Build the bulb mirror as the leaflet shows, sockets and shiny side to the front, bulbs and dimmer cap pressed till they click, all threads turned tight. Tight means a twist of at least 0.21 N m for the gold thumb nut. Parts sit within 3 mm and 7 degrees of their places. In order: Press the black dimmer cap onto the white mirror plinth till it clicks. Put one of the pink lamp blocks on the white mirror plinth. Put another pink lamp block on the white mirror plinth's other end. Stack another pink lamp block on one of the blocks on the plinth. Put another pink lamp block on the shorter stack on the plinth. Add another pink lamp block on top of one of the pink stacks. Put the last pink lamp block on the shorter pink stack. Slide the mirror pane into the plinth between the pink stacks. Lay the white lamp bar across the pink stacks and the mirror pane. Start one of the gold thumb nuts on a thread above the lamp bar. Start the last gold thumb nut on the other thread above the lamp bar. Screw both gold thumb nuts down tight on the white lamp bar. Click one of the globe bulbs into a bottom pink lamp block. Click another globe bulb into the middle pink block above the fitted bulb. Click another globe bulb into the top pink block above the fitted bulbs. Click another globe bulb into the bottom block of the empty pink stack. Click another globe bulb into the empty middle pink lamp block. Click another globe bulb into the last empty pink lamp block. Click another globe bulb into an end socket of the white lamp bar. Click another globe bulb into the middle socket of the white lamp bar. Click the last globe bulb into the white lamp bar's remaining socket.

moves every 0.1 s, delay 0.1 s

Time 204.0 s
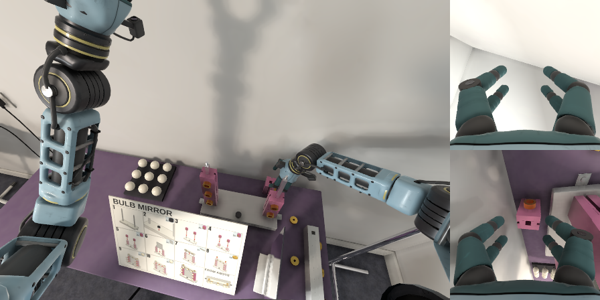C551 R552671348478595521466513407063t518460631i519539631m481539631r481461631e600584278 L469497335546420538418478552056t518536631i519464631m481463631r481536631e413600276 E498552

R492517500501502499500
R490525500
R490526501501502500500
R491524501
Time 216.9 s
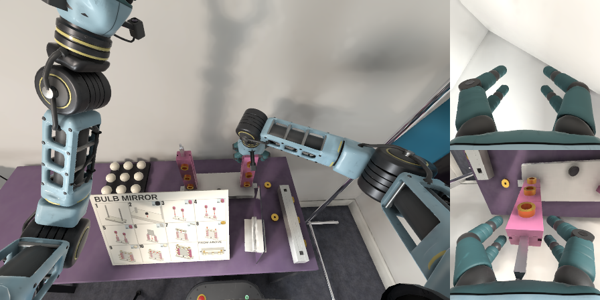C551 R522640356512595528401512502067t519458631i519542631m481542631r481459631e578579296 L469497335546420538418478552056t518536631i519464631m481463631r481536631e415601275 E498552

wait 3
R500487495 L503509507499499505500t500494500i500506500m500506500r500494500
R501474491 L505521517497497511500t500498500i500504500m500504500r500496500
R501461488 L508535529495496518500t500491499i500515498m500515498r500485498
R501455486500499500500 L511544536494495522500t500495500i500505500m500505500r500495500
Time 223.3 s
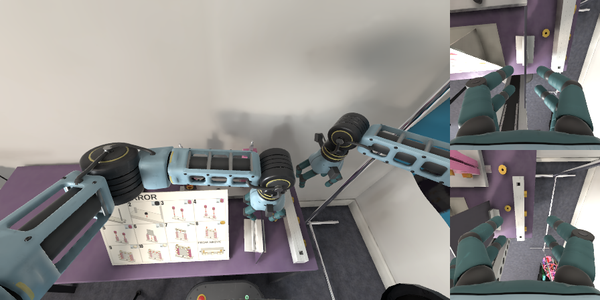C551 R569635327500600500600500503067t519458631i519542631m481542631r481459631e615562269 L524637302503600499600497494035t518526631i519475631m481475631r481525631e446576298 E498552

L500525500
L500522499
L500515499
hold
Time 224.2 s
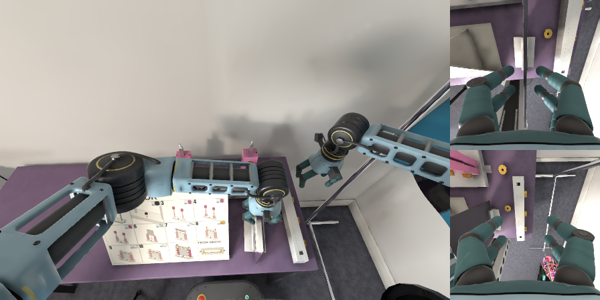C551 R569635327500600500600500503067t519458631i519542631m481542631r481459631e615562269 L525647302504600500600496493030t518523631i519477631m481476631r481523631e447580296 E498552

Lt500494500i500505500m500504500r500494500
Lt500494500i500505500m500504500r500495500
Lt500494500i500505500m500504500r500494500
Lt500494500i500505500m500504500r500494500
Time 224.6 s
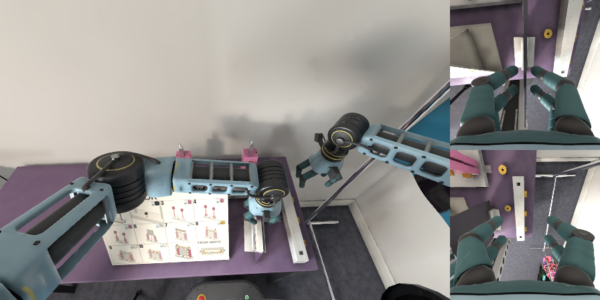C551 R569635327500600500600500503067t519458631i519542631m481542631r481459631e615562269 L525647302504600500600496493017t518516631i519483631m481481631r481517631e447580296 E498552

Lt500494500i500505500m500504500r500494500
Lt500494500i500505500m500504500r500494500
Lt500494500i500505500m500504500r500494500
Lt500495500i500505500m500504500r500494500
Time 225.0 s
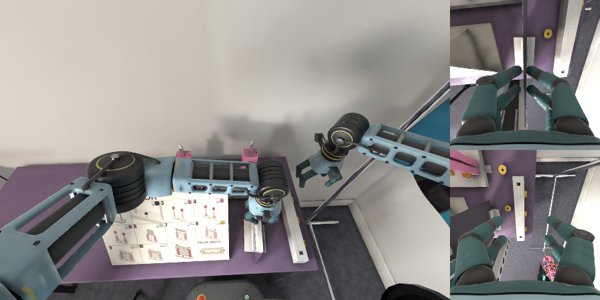C551 R569635327500600500600500503067t519458631i519542631m481542631r481459631e615562269 L525647302504600500600496493004t518509631i519488631m481486631r481510631e447580296 E498552

Lt500498500i500502500m500504501r500495500
Li500500499m500504501
Lt500500499i500500499m500505500r500500499
Lt500487494i500518492m500516492r500483491
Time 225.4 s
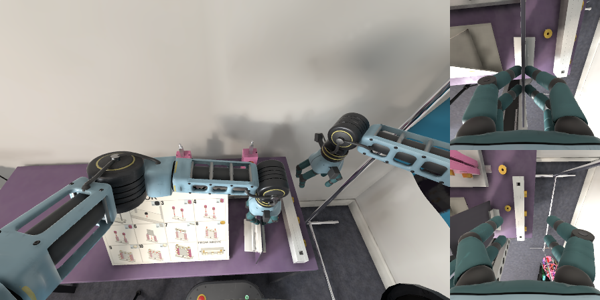C551 R569635327500600500600500503067t519458631i519542631m481542631r481459631e615562269 L525647302504600500600496493002t518507632i519488631m481489632r481506632e447580296 E498552

Lt500477487i500534480m500530480r500468478
Lt501470479i500542467m500539467r500459464
Lr500460465
Lt500472480m500538469
hold
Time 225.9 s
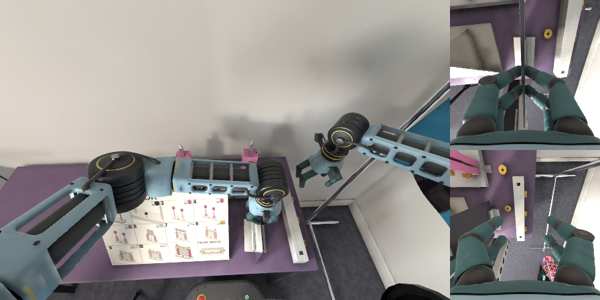C551 R569635327500600500600500503067t519458631i519542631m481542631r481459631e615562269 L525647302504600500600496493000t518504630i519491631m481491631r481505631e447580296 E498552

hold
L499484499e498498501
L499467499
L500449500
L501438501
L502430505
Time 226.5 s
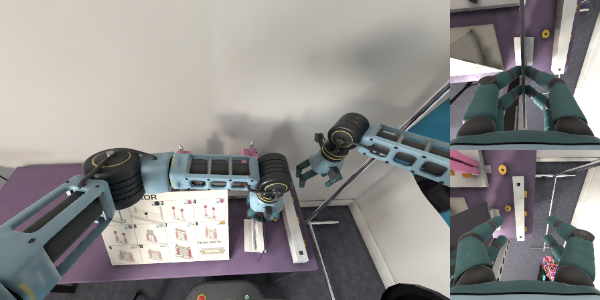C551 R569635327500600500600500503067t519458631i519542631m481542631r481459631e615562269 L525638302504600500600496493000t518504630i519491631m481491631r481505631e446578297 E498552

L502425509500499500500
L501424513499495500500
L497426517499489500500
L490439521499479501500e499462507
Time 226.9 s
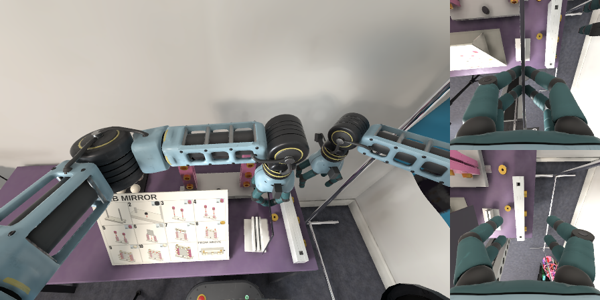C551 R569635327500600500600500503067t519458631i519542631m481542631r481459631e615562269 L526613305504600500600496495000t518504630i519491631m481491631r481505631e447567301 E498552

L484454523499471501500e494466506
L480469524499466501500e488468505
Re500499500 L478478523499465501500e486477504
L477482523499464501500
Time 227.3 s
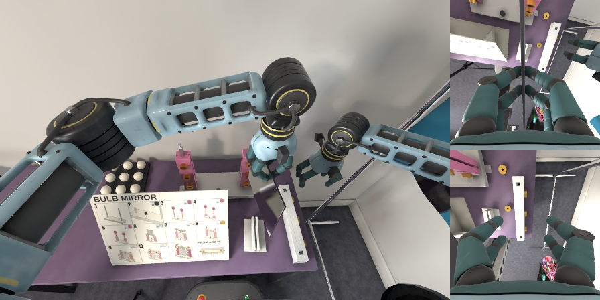C551 R569635327500600500600500503067t519458631i519542631m481542631r481459631e615562269 L523596312504600500598496520000t518504630i519491631m481491631r481505631e445555303 E498552

L478483523499464501500
L478485523499464501500
L478485523500465501500t500473481m500538468e488482500
L477484523500465502500
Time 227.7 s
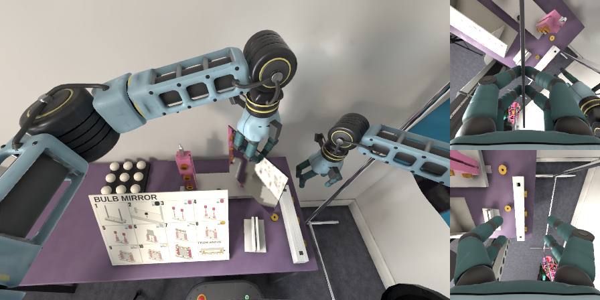C551 R569635327500600500600500503067t518458631i519542631m481542631r481459631e615562269 L515590322503600499577498564000t518504630i519491631m481491631r481505631e440550304 E498552

L477483523500465501500
L477483522500464501500
L478484522500465501500
L479485521500466501500
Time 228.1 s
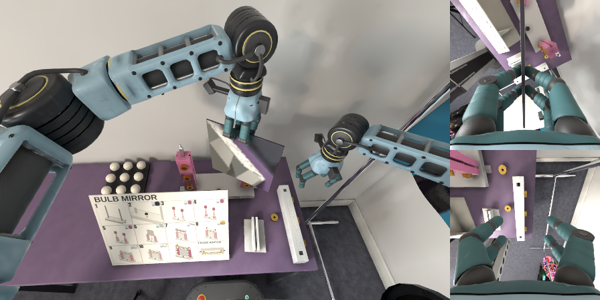C551 R569636327500600500600500503067t519458631i519542631m481542631r481459631e615562269 L507585331502600500544499590000t518504630i519491631m481491631r481505631e436545304 E498552

L481486520500469501500
L484488516500475501500
L487491511500481501500e498490498
L492494505500489500500
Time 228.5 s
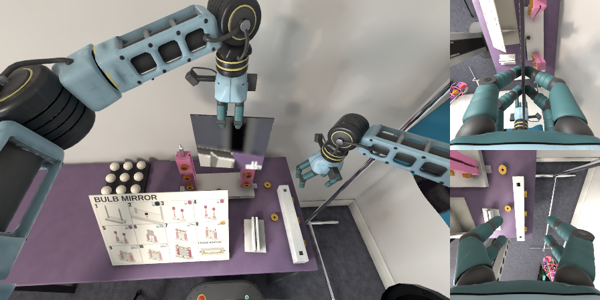C551 R569636327500600500600500503067t519458631i519542631m481542631r481459631e615562268 L501580338500600500507500600000t518504630i519491631m481491630r481505631e435543303 E498552

hold
R499499499 L498498499
hold
hold
hold
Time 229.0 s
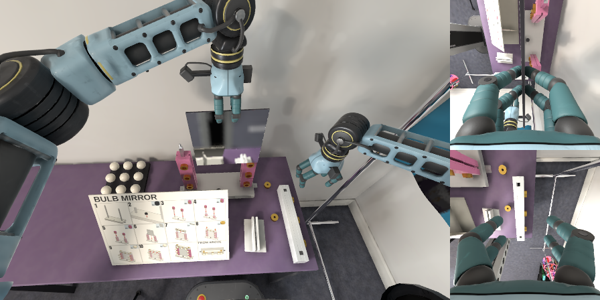C551 R569635327500600500600500503067t519458631i519542631m481542631r481459631e615562268 L499579340500600500497500600000t518504630i519491631m481491630r481505631e434540303 E498552

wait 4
L492499507i500540468m500539467
L485499516
L478500523500500501500
L477500525
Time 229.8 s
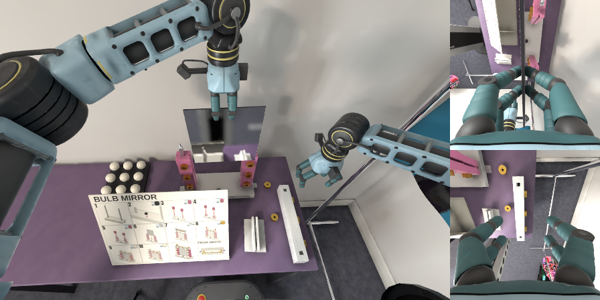C551 R569635327500600500600500503067t519458631i519542631m481542631r481459631e615562269 L497579344500600500497500600000t518504630i519491631m481492630r481505631e433540303 E498552

L481501526
L487501524
L493505517
L496509509
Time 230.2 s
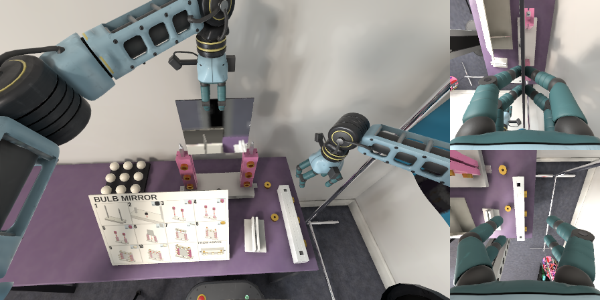C551 R569635327500600500600500503067t519458631i519542631m481542631r481459631e616562268 L491580353499600499497501600000t518504630i519491631m481492630r481505631e435540303 E498552

L498512502
L498513500
L498512499
L499510498
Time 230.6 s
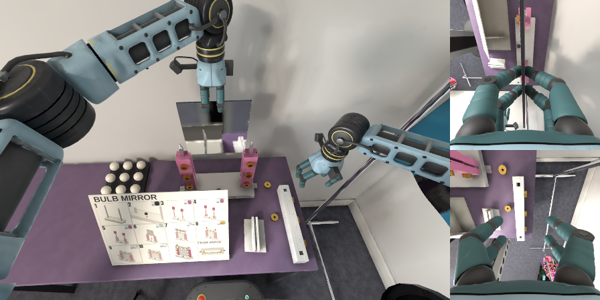C551 R569635327500600500600500503067t519458631i519542631m481542631r481459631e615562268 L491584355499600500497500600000t518504630i519491631m481492630r481505631e435542303 E498552

L499506498
hold
hold
hold
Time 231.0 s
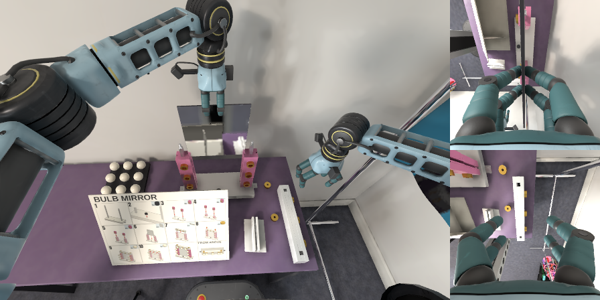C551 R569635327500600500600500503067t519458631i519542631m481542631r481459631e615562268 L491586355499600500497500600000t518504630i519491631m481491630r481505631e435543303 E498552

hold
L499499498
hold
L499499497t500474482m500539466
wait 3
L498511499
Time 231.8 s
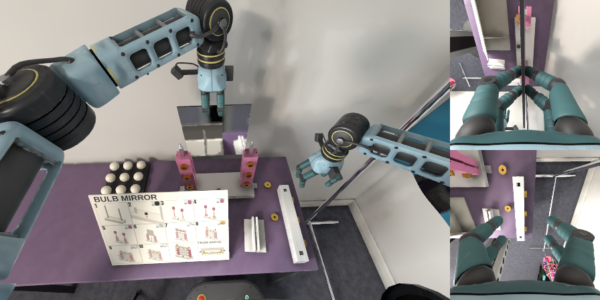C551 R569635327500600500600500503067t519458631i519542631m481542631r481459631e615562268 L491586355499600500497500600000t518504630i519491631m481492630r481505631e435543303 E498552

L498524499
L499535498
L499536498
L499531498
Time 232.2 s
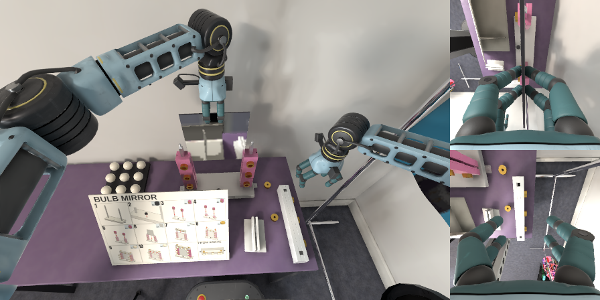C551 R569635327500600500600500503067t519458631i519542631m481542631r481459631e615562268 L491595355499600500497500600000t518504630i519491631m481492630r481505631e434546304 E498552

L499524498
L499517498
L499512498
L499507498
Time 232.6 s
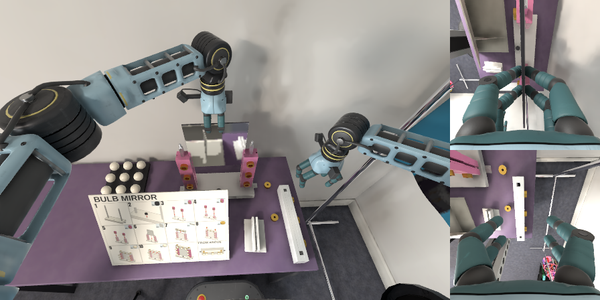C551 R569635327500600500600500503067t519458631i519542631m481542631r481459631e615562268 L491604355499600500497500600000t518504630i519491631m481492630r481505631e433551304 E498552

hold
hold
hold
L498511498
L498523498
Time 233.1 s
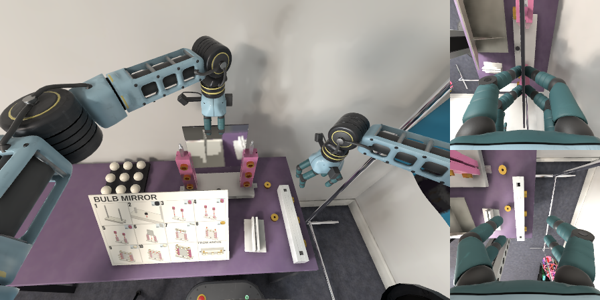C551 R569635327500600500600500503067t519458631i519542631m481542631r481459631e615562268 L491605355499600500497500600000t518504630i519491631m481492630r481505631e433552304 E498552

L498534498
L499536499
L498532499
L499524498
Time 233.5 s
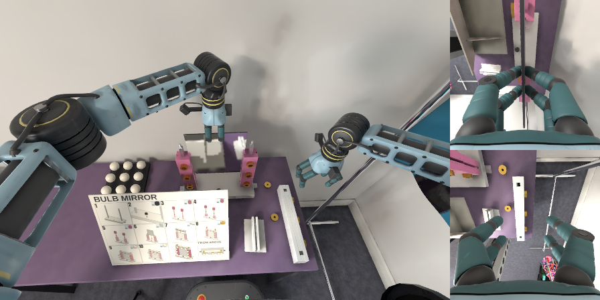C551 R569635327500600500600500503067t519458631i519542631m481542631r481459631e615562268 L491615355499600500498500600000t518504630i519491631m481492630r481505631e434556303 E498552

L499517498
L499512498
L498507498
hold
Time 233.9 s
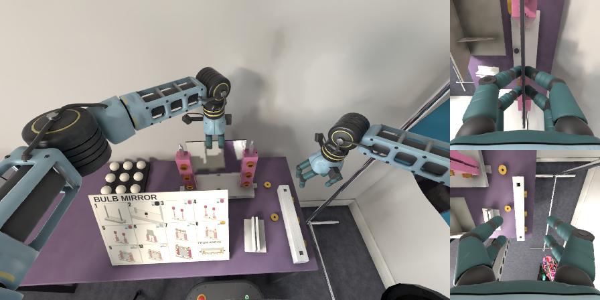C551 R569635327500600500600500503067t519458631i519542631m481542631r481459631e615562268 L491623354499600500497500600000t518504630i519491631m481492630r481505631e434560303 E498552

hold
Lt500474483m500539465
hold
L499500499
L499509499
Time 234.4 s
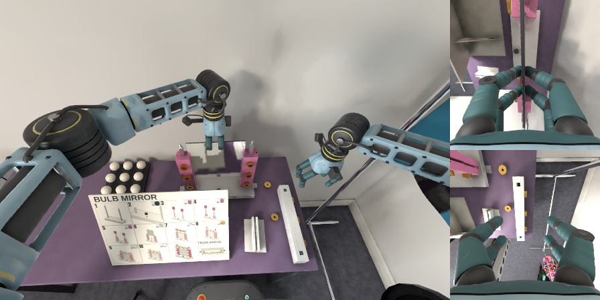C551 R569635327500600500600500503067t519458631i519542631m481542631r481459631e615562268 L490624354499600500497500600000t518504630i519491631m481492630r481505631e434560303 E498552

L499520499500501500500
L499529498
L499532499
L499529498
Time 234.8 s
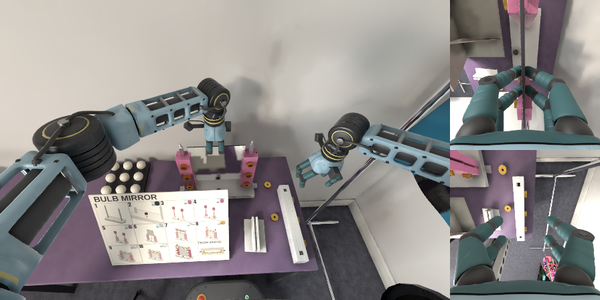C551 R569635327500600500600500503067t519458631i519542631m481542631r481459631e615562268 L490631355499600499498501600000t518504630i519491631m481492630r481505631e436563302 E498552

L499524499
L499517498
L499513498
L499507498
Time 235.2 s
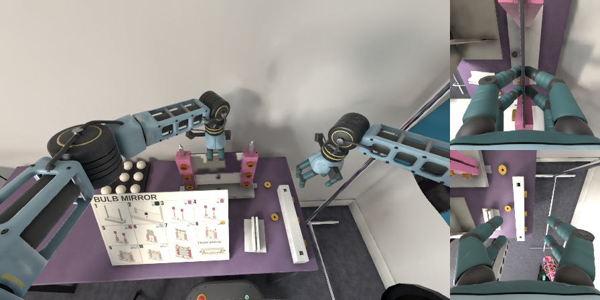C551 R569635327500600500600500503067t518458631i519542631m481542631r481459631e615562268 L490640355499600499498501600000t518504630i519491631m481492630r481505631e438567301 E498552

hold
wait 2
Lt500486493i500523488m500523486r500477486
Lt500501500i500500501m500500501r500501500
Lt500502500i500498500m500498500r500502500
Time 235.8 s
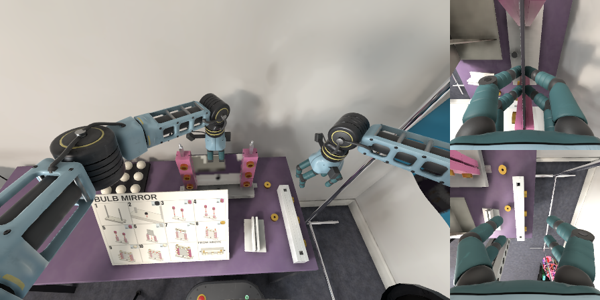C551 R569635327500600500600500503067t519458631i519542631m481542631r481459631e615562269 L490641355499600500498500600000t518504631i519491631m481491630r481505631e438568301 E498552

Lt500504500i500496500m500496500r500504500
Lt500511499i500490499m500490499r500511499
Lt500518499i500484499m500483499r500518499
Lt500513500i500490500m500489500r500514500
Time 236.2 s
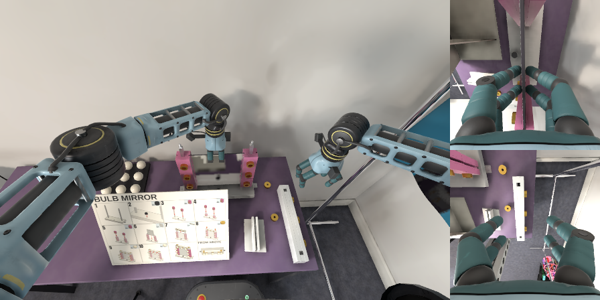C551 R569635327500600500600500503067t519458631i519542631m481542631r481459631e615562269 L490641355499600500498500600008t518510631i519486631m481486631r481510631e438568301 E498552

Li500496500m500496500r500507500
hold
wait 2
L499500499
hold
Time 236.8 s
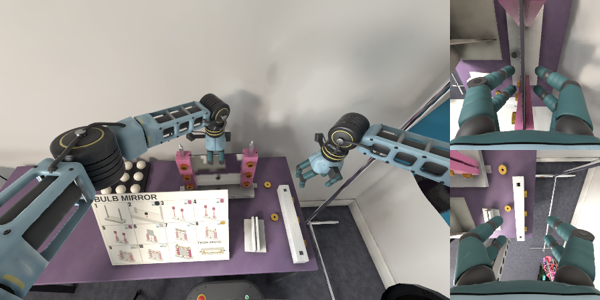C551 R569635327500600500600500503067t519458631i519542631m481542631r481459631e615562268 L490641355499600500498500600030t518523631i519477631m481477630r481523631e438568301 E498552

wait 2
R493511498501498500500i500499500m500499500r500501501 L499486498
R488524497502497500500t500506500i500490500m500490500r500510500 L499472498
R482540494502495500500t500503500i500497500m500497500r500502500 L499457499
R481551490502496501500t500509499i500487499m500487499r500513499 L499450499
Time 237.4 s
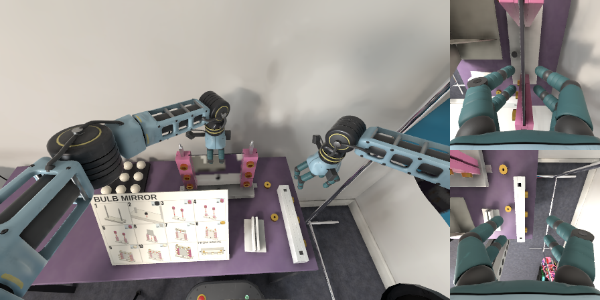C551 R567639327500600500600500505064t519460631i519540631m481540631r481461631e615563269 L490638355499600500498500600030t518523631i519477631m481477630r481523631e437567302 E498552

R484559483t500499500i500502500m500502500r500497500 L499445499
R490561478 L499445499
R496557474500502500500t500496500m500506500 L499452498
R501550473499504499500 L499463498
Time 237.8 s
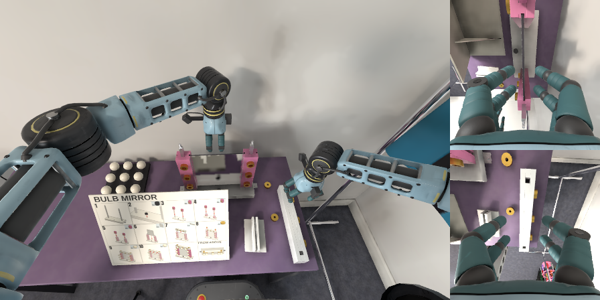C551 R562658322499600501600501508057t519462631i519536631m481536631r481464631e611571272 L491620355499600500498500600030t518523631i519477631m481477630r481523631e434558303 E498552

R503539475499504499500i500502500 L499478498
R504528481499504499500
R502516488
hold
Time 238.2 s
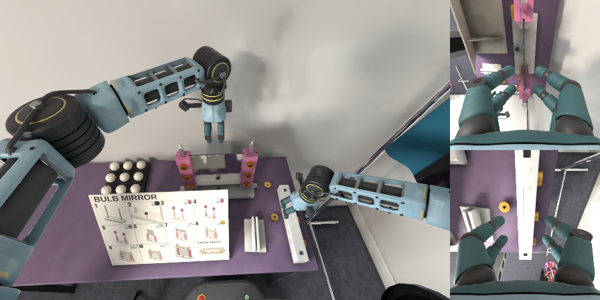C551 R563673314500600500600500504062t519461631i519539631m481539631r481461631e610576270 L491610355499600500498500600030t518523631i519477631m481477630r481523631e433554304 E498552

hold
hold
R499499499
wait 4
R499509499
R500518500
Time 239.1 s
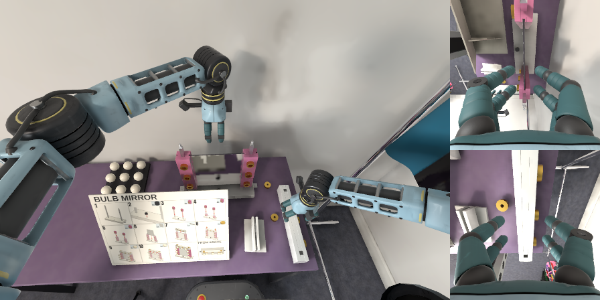C551 R563675313500600500600500503062t519461631i519539631m481539631r481461631e609577270 L491610355499600500498500600030t518523631i519477631m481477630r481523631e434554304 E498552

R500525499
R500526499e489511507 L499499499
R499525499
R499521499
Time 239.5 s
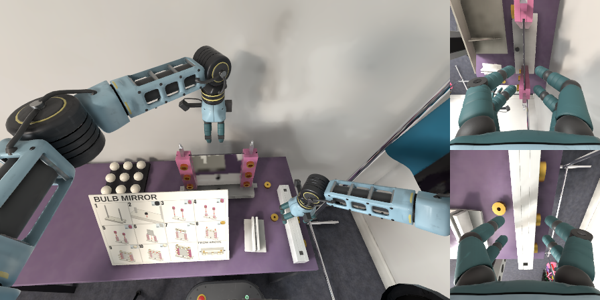C551 R563683313500600499600500503062t519461631i519539631m481539631r481461631e607580271 L491610355499600500498500600030t518523631i519477631m481477630r481523631e434554304 E498552

R500514499
hold
R500501498501500500500
hold
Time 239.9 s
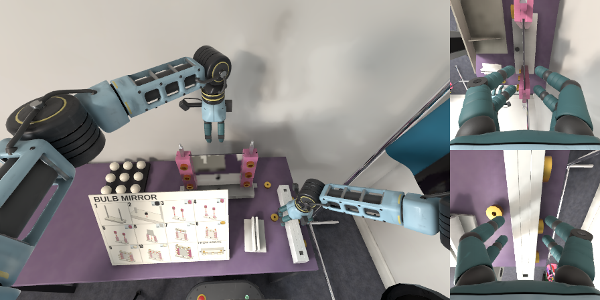C551 R563689313500600499600500503062t519461631i519539631m481539631r481461631e604583273 L491610355499600500498500600030t518523631i519477631m481477630r481523631e434554304 E498552

R499499499
Rt500505500i500495500m500495500r500505500
hold
Rt500505500i500495500m500495500r500505500
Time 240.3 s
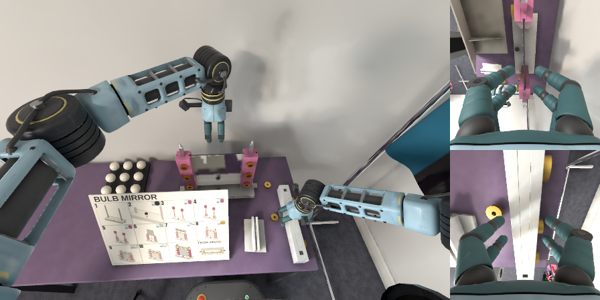C551 R563689313500600500600500503060t519462631i519538631m481538631r481462631e604583273 L491610355499600500498500600030t518523631i519477631m481477630r481523631e434554304 E498552

Rt500505500i500495500m500495500r500505500
Rt500505500i500495500m500495500r500505500
Rt500505500i500495500m500495500r500505500
Rt500505500i500495500m500495500r500505500
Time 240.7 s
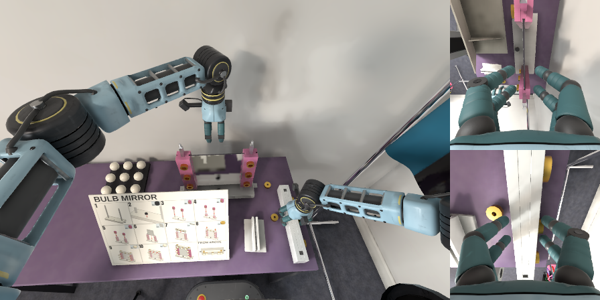C551 R563689313500600500600500503047t519469631i519532631m481532631r481468631e604583273 L491610355499600500498500600030t518523631i519477631m481477630r481523631e434554304 E498552

Rt500505500i500495500m500495500r500505500
Rt500505500i500495500m500495500r500505500
Rt500501500i500495500m500495500r500505500
Rt500501500i500499500m500499500r500501500
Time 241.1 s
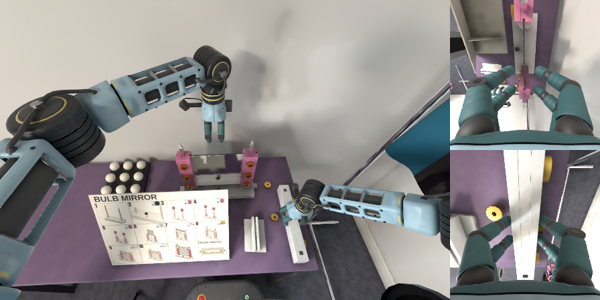C551 R563689313500600500600500503037t519474631i519527631m481527631r481473631e604583273 L491610355499600500498500600030t518523631i519477631m481477630r481523631e434554304 E498552

Rt500513496i500481494m500481494r500518494
Rt500525490i500465484m500465484r500535484
Rt500532485i500455474m500455474r500545474
hold
Rt500530486r500543475
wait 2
R499484499 L497487497
R499469499 L494474494
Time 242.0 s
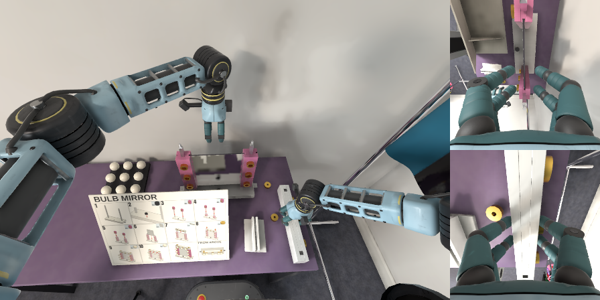C551 R563689313500600500600500503033t519476630i519525631m481525631r481476630e604583273 L491610355499600500498500600030t518523631i519477631m481477630r481523631e434554304 E498552

R499453499 L489460489
R498446499500501500500 L482453484
R493438502500506500500 L474452477
R488433507500512500500 L466456470
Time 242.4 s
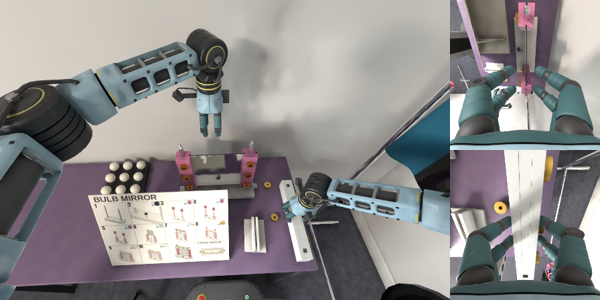C551 R563676313500600500600500502033t519476630i519525631m481525631r481476630e609577270 L488599352499600500498500600030t518523631i519477631m481477630r481523631e428549303 E498552

R483429511500518500500 L458467464
R479428513499523500500 L454477461
R476428515499527500500 L455487461
R472430516499529500500e491485521 L459494464
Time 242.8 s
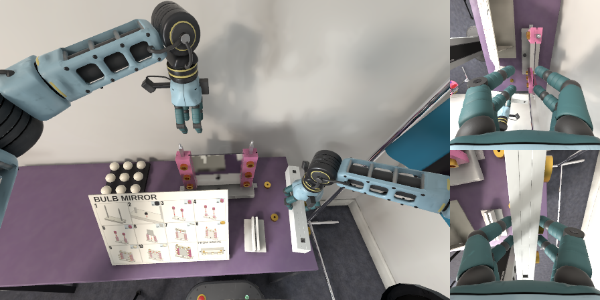C551 R559652317500600501599501484033t519476630i519525631m481525631r481476630e613569269 L475587342499600501498499600030t518523631i519477631m481477630r481523631e412545299 E498552

R469434517500532500500e486488526 L467499470
R466439518500534499500 L475500477
R464445518500535500500 L485500486
R462451518500535500500
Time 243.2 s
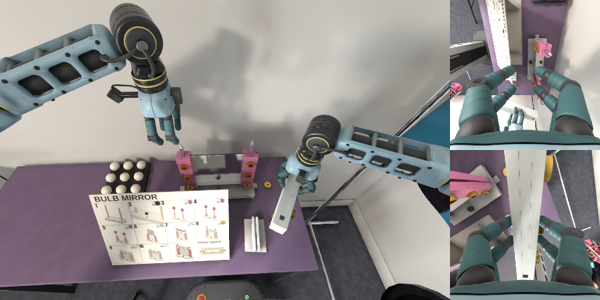C551 R549630323500600501586500449033t519476630i519525631m481525631r481476630e610565277 L463585332500600501498499600030t518523631i519477631m481477630r481523631e399545292 E498552

R459457517500535500500
R455461515500535500500
R449467514500536500500
R445472513500535500500 L499500498
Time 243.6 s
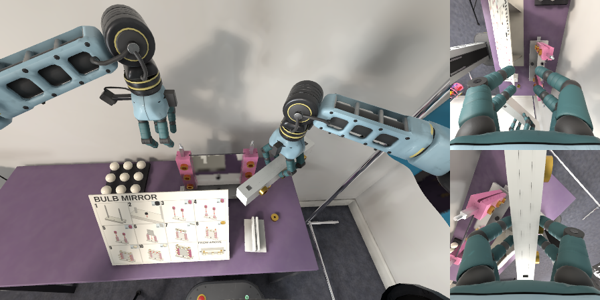C551 R535614329501600500558500418033t519476630i519525631m481525631r481476630e600564288 L461585330499600500498500600030t518523631i519477631m481477630r481523631e398545291 E498552

R442479511500533500500
R443484510501531501500
R452489507501525501500
R464492505501519501500
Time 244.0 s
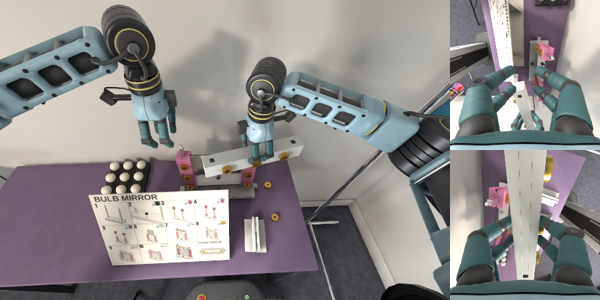C551 R516606334501600499520499402033t519476630i519525631m481525631r481476630e583563299 L461585330499600500498500600030t518523631i519477631m481477630r481523631e398545291 E498552

R480496502501511500500 L501499498
R491498500t500529487i500455473
hold
R501498498500500501500
